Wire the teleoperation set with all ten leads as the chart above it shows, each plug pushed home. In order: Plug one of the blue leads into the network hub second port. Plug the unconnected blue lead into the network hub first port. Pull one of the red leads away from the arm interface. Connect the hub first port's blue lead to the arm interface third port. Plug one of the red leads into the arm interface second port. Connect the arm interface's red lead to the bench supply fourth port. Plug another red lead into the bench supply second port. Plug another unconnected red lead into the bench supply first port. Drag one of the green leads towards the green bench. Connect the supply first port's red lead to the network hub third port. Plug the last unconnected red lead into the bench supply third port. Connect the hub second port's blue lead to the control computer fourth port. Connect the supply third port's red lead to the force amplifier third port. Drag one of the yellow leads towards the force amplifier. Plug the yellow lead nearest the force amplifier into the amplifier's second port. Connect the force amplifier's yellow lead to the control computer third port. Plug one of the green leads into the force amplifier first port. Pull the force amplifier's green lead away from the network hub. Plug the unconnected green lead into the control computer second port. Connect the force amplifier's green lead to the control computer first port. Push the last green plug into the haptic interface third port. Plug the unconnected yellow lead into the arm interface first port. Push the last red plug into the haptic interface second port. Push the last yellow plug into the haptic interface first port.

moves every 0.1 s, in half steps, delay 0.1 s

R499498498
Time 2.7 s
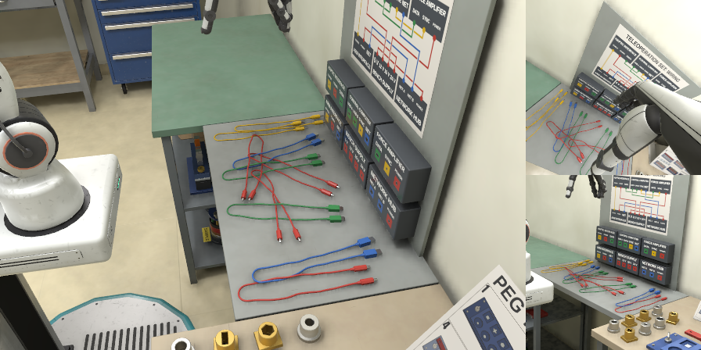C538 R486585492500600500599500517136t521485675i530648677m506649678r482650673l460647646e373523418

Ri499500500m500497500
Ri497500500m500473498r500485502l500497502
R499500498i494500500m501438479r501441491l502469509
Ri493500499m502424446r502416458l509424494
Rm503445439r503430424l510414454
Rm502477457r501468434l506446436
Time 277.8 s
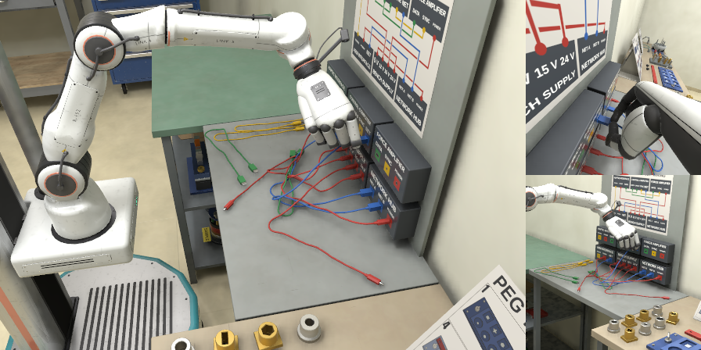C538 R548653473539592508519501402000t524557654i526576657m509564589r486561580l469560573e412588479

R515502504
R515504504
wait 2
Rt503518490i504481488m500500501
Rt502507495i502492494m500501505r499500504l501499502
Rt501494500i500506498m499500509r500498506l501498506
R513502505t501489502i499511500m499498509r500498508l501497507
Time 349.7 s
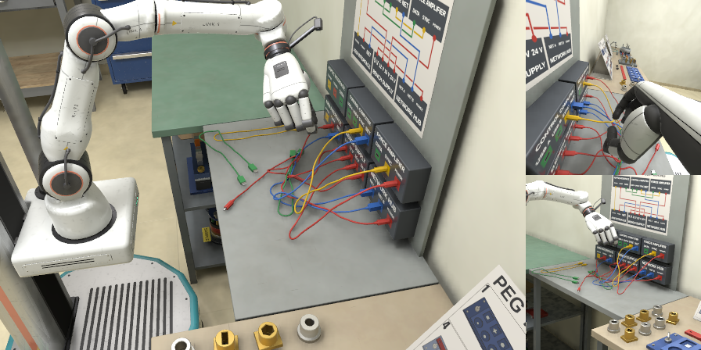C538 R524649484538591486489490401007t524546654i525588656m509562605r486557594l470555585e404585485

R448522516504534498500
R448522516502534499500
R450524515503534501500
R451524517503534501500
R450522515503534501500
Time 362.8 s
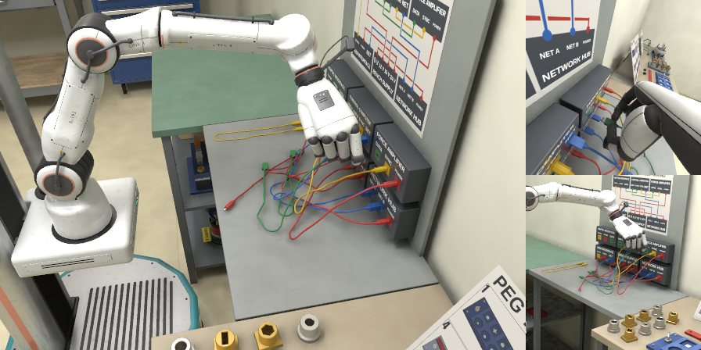C538 R544651456528596507523501403001t526551655i526582656m509565587r485562578l468560571e410587474

Rt501511494i502490495
R500498500l501499501
R512498502502496490500r500500501
R524500505504494483500
R526500504502496488500t502512494i502489494
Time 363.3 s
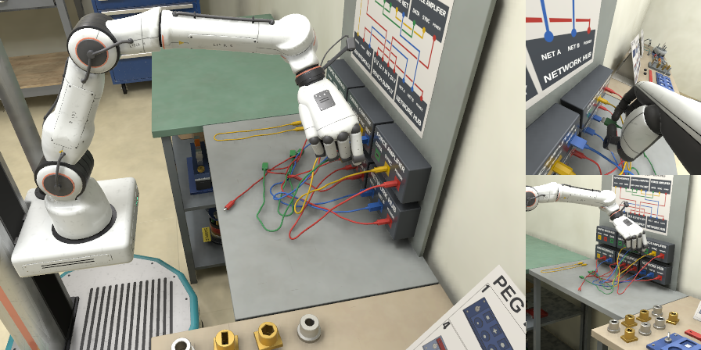C538 R545651457530595508524501403001t526551655i526582656m509564588r485562579l468560572e410587474

R528498503500498496500t502515492i503486493
R521498504i503487493
R512498502t501511494i501490495r500500499
R503496501i501490495
hold
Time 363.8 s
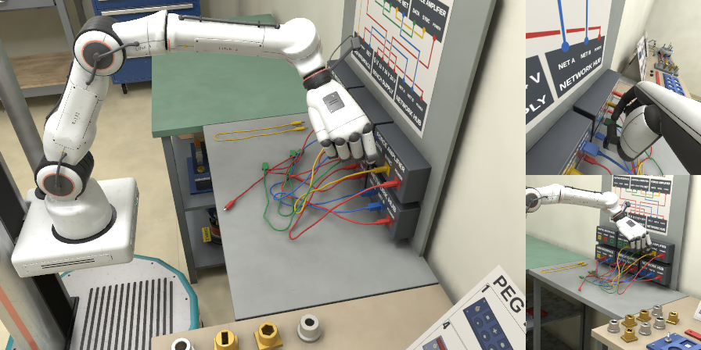C538 R552651458534593510526501403001t526551655i526582657m509564588r485562579l468559572e413588474

hold
hold
R504498500
R509498501
R509500501
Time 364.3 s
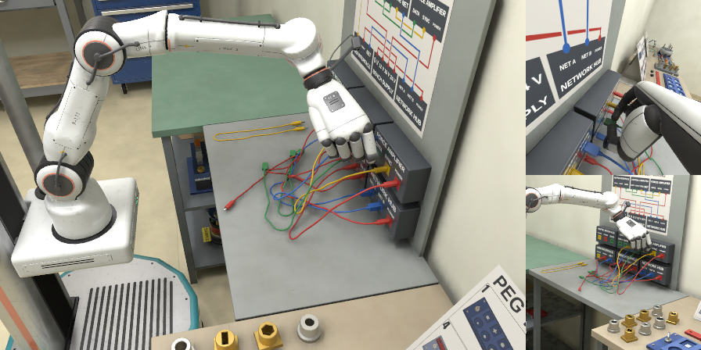C538 R552651458535593510526500403001t526551655i526582656m509564588r486562579l468559572e414589474

R504498500t502512494i502489494
R503498503t503515493i502486493
R503498503t504517491i503484491
Rt504520490i503482490
Rt505522488i504480488
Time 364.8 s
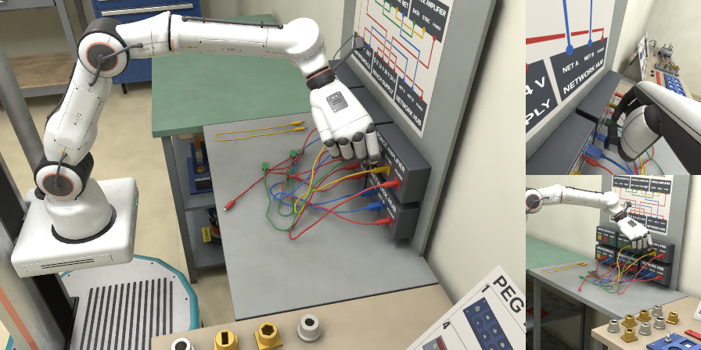C538 R553651458535593510526501403001t524551655i526582657m509564588r486562579l468559572e415590474

Rt505524487i504477486
hold
R503498503
hold
R506498504
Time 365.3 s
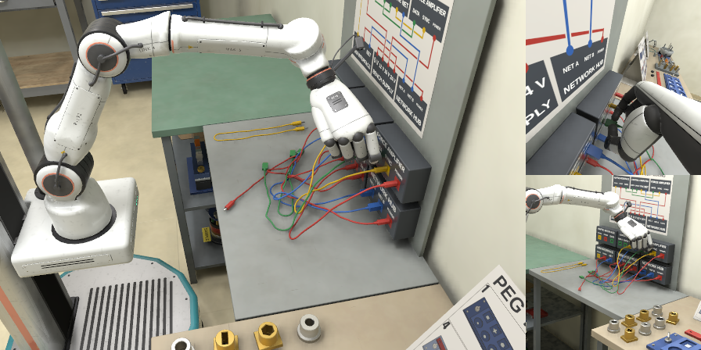C538 R554651458535593510526501403001t524551655i526582657m509564588r486562579l468559572e415590474

hold
hold
hold
R497500503
R488500503
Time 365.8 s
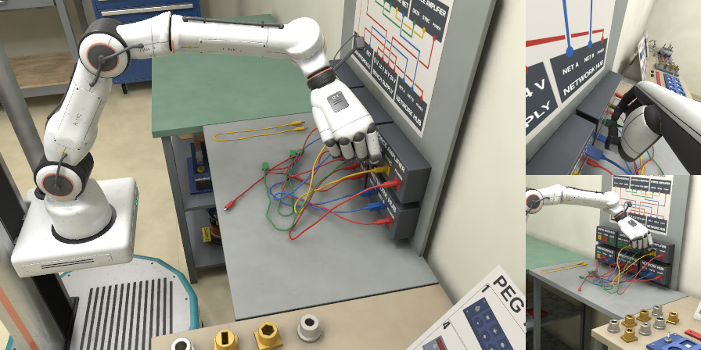C538 R554651458535593510526501403001t523551655i526582657m509564588r486562579l468559572e415590474

R473498498
R459498491t505521489i504481489
R459496491t504517491i503485492m500501499r500501499l500501499
R469498494i502484491r500500499
R483498496t504520489i502482489m500500501l501500500
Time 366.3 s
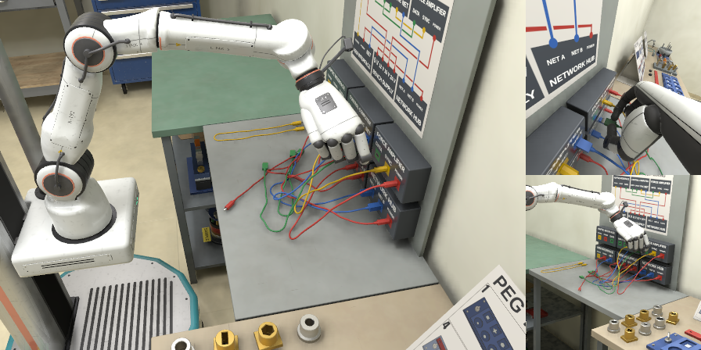C538 R547651457535593510526500403001t526551655i528582657m509564588r486562579l468560572e408586474

Rt503519489m500500501
Rt502517491i501485491
Rt501512494i496488493m500500499r500501499
Rt502510495i497490494r500501500
Rt503511494i502491495
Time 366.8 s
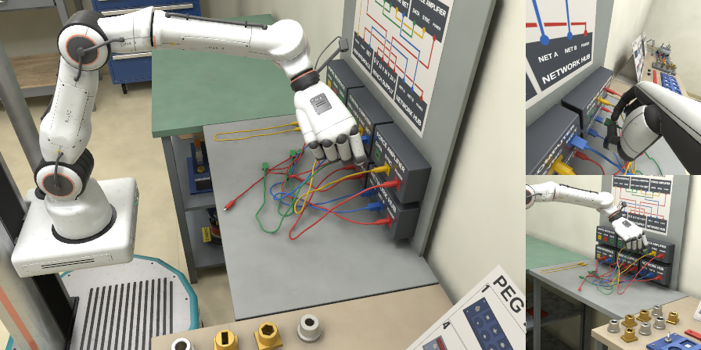C538 R545651457535593510526501403001t526551655i525582657m509565588r486562578l469560571e406585473

R503498501500508500500m500500501r499500501
R505498502500518500500
R507498501498522501500t502513493i502489494
R510498502498520501500t502515492i503487493
R517498504500512500500t502518491i503485492
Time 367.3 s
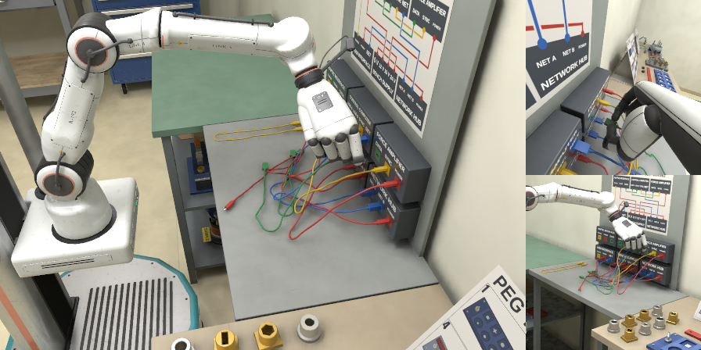C538 R546651457535593506515500401001t527551655i526582657m509565589r485562579l469560572e411587475

R524500505500504500500t502520489i503483490
R520498502t502522488i503480488
R512498502t503524486i505478487
Rt503523487i504480488
Rt502518490i502483490m500500499r500500499
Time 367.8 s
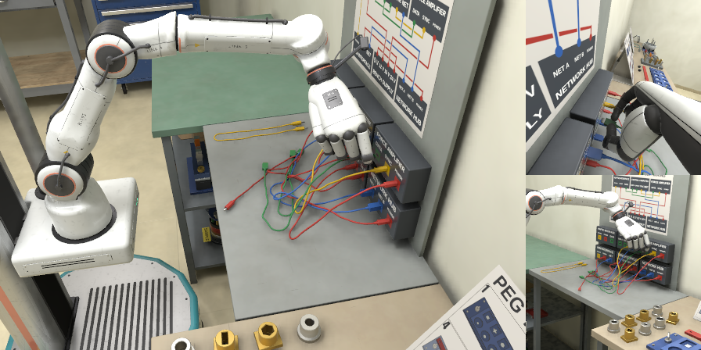C538 R551651458535594503510500400001t527551655i528582657m509565589r485562579l469560572e418591476

Rt502514492i503488493m500501497r500501497l500501499
Rt501511494i501490495m500500498r500501498
Ri499490494m500499500
Ri500490495r500499501l501499501
R500500500
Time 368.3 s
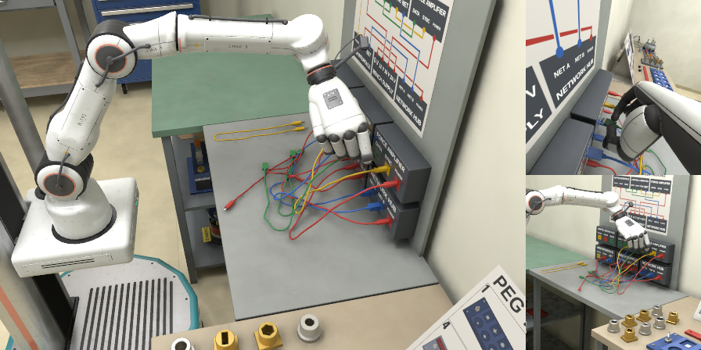C538 R551651458535593503510500400001t527551655i526582657m509565587r485562577l468561570e418591476

R501500502
R503500503
R505498502
R507498501
R505496502
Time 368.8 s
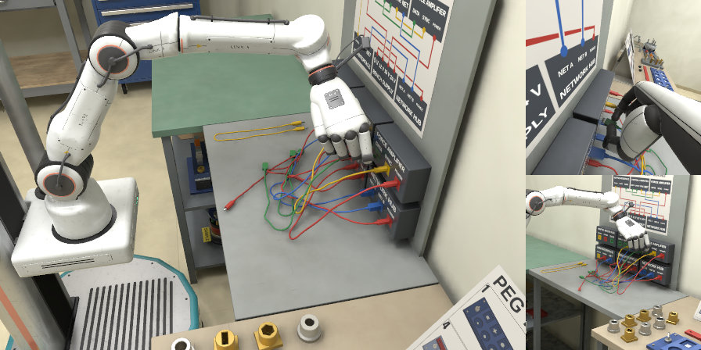C538 R552652458535594503510500400001t527551655i526582657m509564587r486561579l468560571e419592476

R503498501
Rt501514492i502488493m500500501l501500501
Rt502516491i503486492
Rt502518490i503483490m500500501
R500498500t503522488i504480488
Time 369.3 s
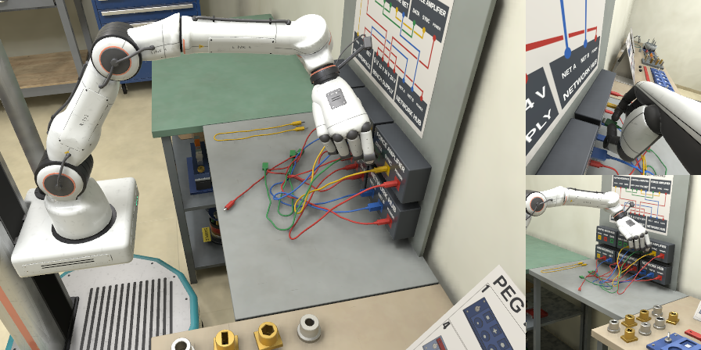C538 R553651458535593503510500400001t526551655i525582657m509564588r486561579l468560572e420593477

R493498499t503524486i505478486
R486498497
R472498495t503522487
R459496491t502519490i504483490m500501499r500501499l500500499
R459496491t502514492i503487492m500501498r500501498l500501498
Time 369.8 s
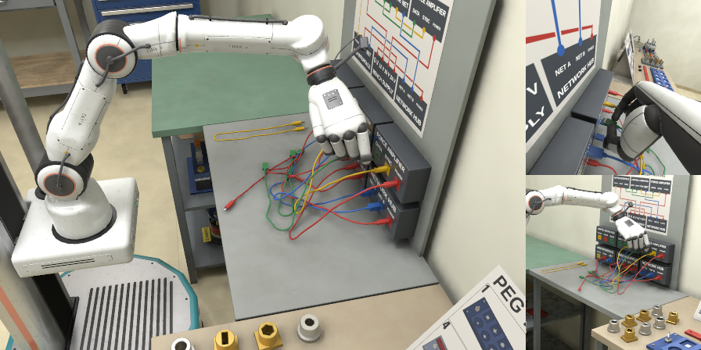C538 R550652458535593503510500400001t526551655i525582657m509564589r486561579l468560572e417591476

R467498495i502486492m500501499r500501499l500501499
R481500497t501517491i501484491l501500501
Rm500500501r500500501
Rt501515493i502487493
Rt501511494i502490494
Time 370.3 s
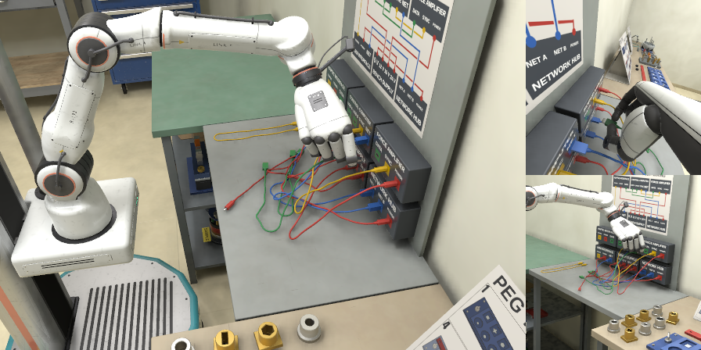C538 R544651457536593504510500400001t526551655i526582657m509565587r486562578l468560571e410587475

hold
Rm500499501
Ri502490495
R497496499
hold
hold
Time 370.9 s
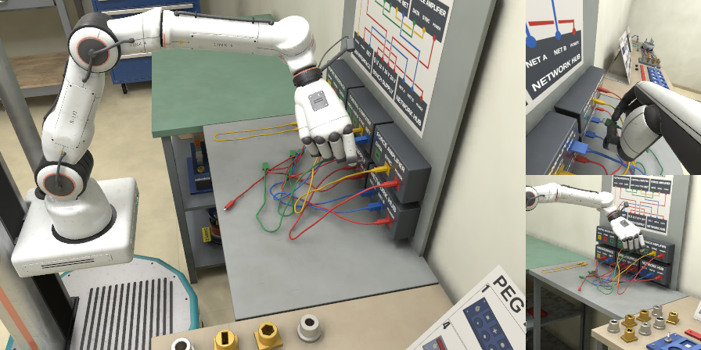C538 R544651457535593503510500400001t526551655i526582657m509564589r486562579l468560572e410587475

hold
R478478490
R457462477
R443482459t501512494i502489494r500499500
R441522443500502500500t501515492i503486492
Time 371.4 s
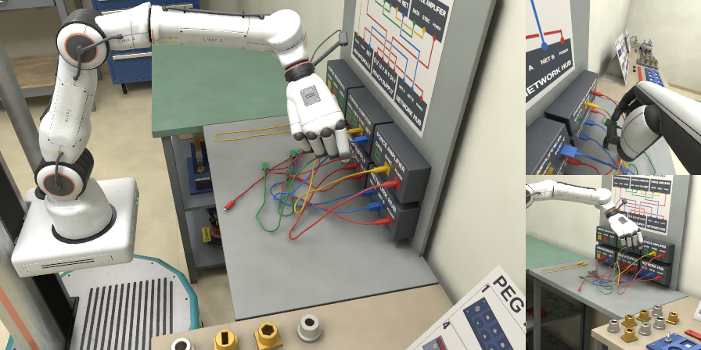C538 R538646453536593503510500401001t526551655i526582657m509564589r486562579l468560572e405585474

R439542435501504497500t501517491i503484491
R439540435t501519489i503482489
R439538435t502522488i504480488
R439538435500502500500t502524486i505478486
R439540435
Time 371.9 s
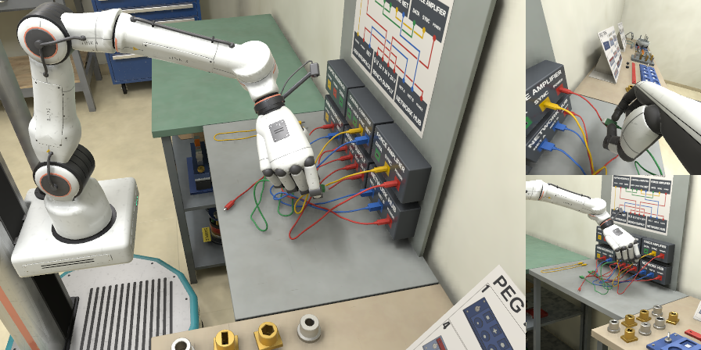C538 R522657435538593504509501400001t526551655i525582657m509564589r486561579l468560572e390580470

R437540435499502498500
R440542437499504498500
R443546439499504498500
R456564454
R470578471
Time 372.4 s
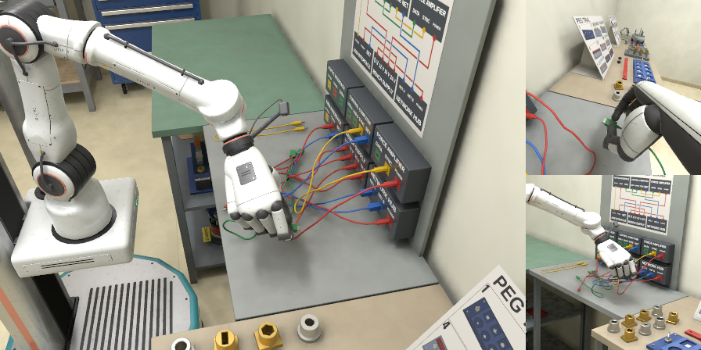C538 R507670418540592504507501400001t526551655i526582657m509564589r486561579l468560572e380578469

R486582487
R496574495
R500556500
R499538503
R499522503
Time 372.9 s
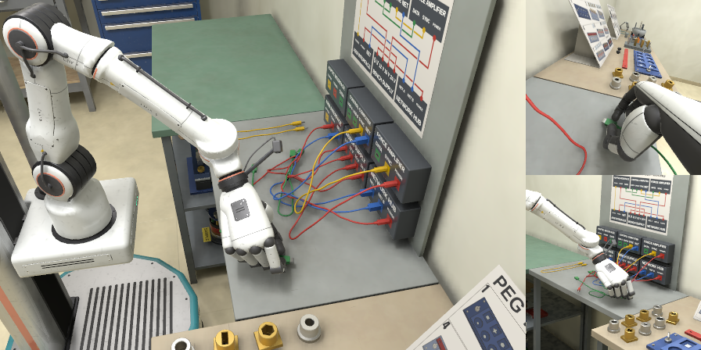C538 R504689415539592503506501400001t526551655i526582657m509564589r486561579l468560572e386579467

R498514501t501520489i504481489m500500499r499501499
R500506500t500516491i503485491m500501498r499501498l500501499
Rt500512494i502489494
Rt500511494r500500499l501500500
Rm500500501
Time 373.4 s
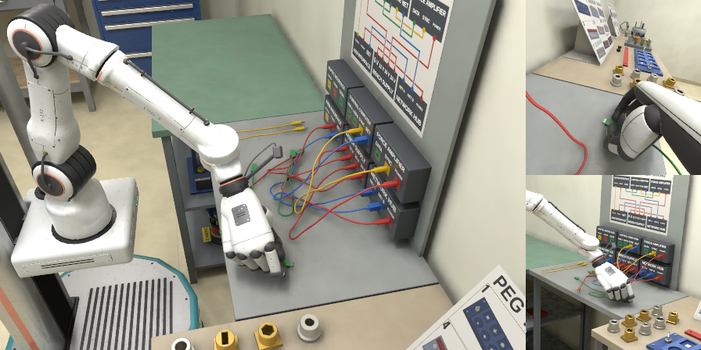C538 R504692415539592503506500400001t526551655i526582657m509565587r485562578l468561571e388579467

hold
hold
R498500501i502490494m500499501r500500501
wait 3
Rt500506497i501495497
Rt500500501i500499500
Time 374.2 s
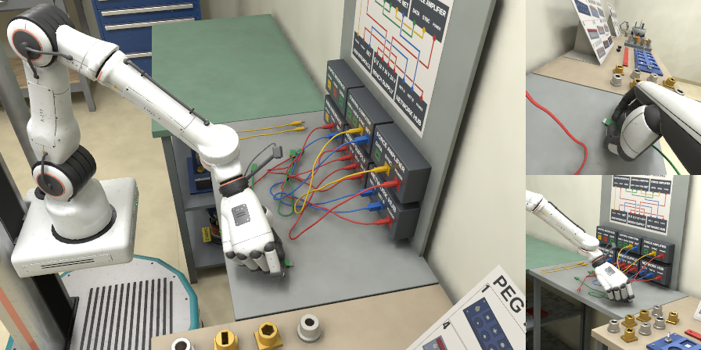C538 R504692415539592503506500400001t526551655i526582656m509564589r486562579l469560571e388579467

Rt500499500i500501500
Rt500498500i500502500
Rt500497500i500503500
Rt500496500i499503500
Ri499503500
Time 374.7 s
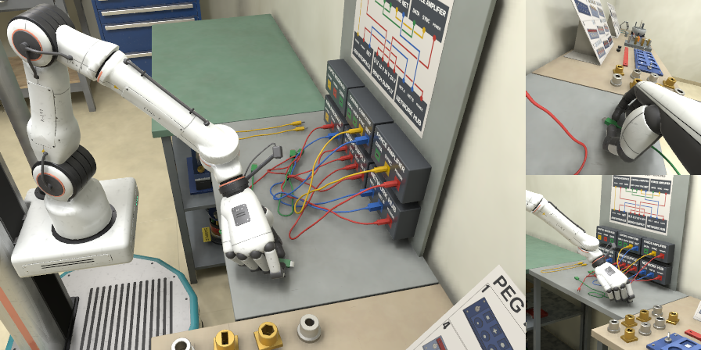C538 R504692415539592503506500400004t526549655i526585656m509564589r486562579l469560571e388579467

hold
Ri500501500m500499504r500499502l500499502
Rt499500500m500498509r500497508l501497507
R500500500t499500500m500497511r500498505l501498505
Rm500499510r500497509l501498507
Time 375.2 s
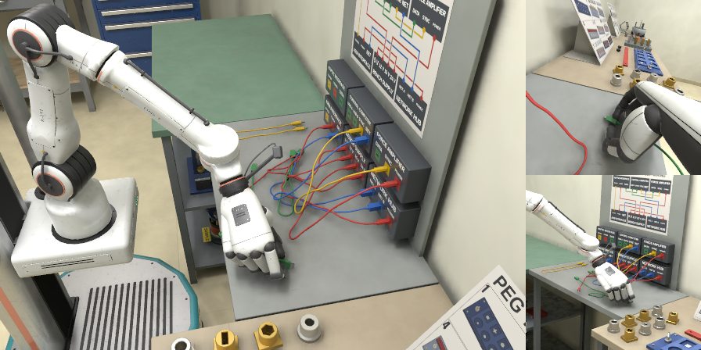C538 R504692415539592503506500400007t525546655i525587657m509562595r486559584l469558576e388579467

Rm500500507r500498507l500500504
R498500501m500501503
R498502501l501500502
R498504501l501499502
R498504501
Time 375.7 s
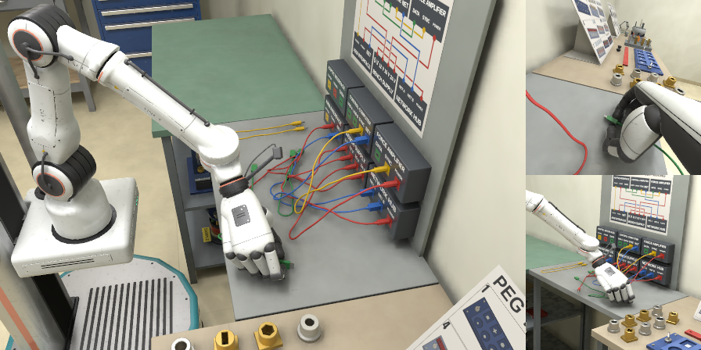C538 R504693415539592503506500400007t525546655i525587657m509561603r486557592l469557582e388579467

R497504499
hold
R498502501
Rt499500500
hold
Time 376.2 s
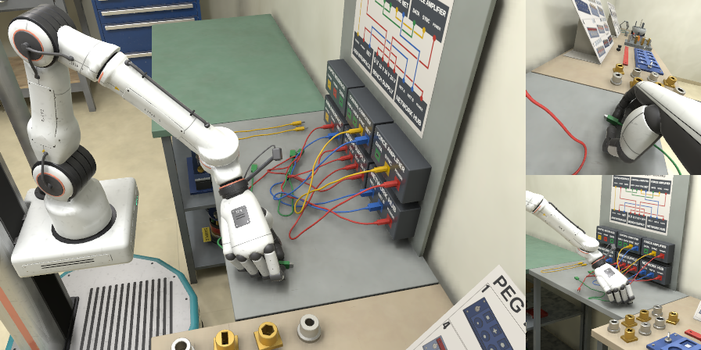C538 R504694415539592503506500400006t525546655i525587656m509561603r486557592l469556583e388579467

hold
R499496498
R498492496t499499500
R499492492m499500501l501499501
R498496490r500500501
R499506492m500500502l500500501
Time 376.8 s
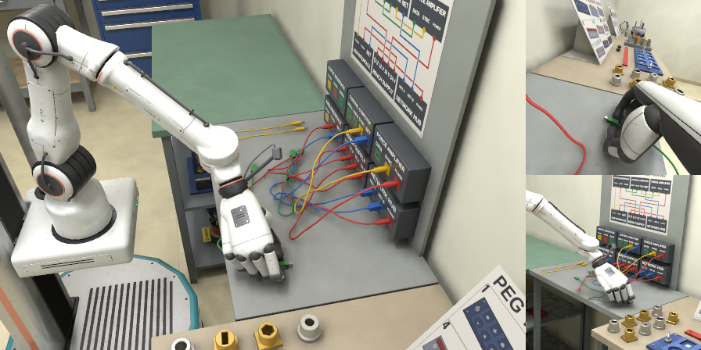C538 R504693414539592503506500400007t524546655i525587656m509561603r486557592l470556583e388579467

R499512498r500500501l500500501
hold
Rt500500501
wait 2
Rt500504501i500496501
hold
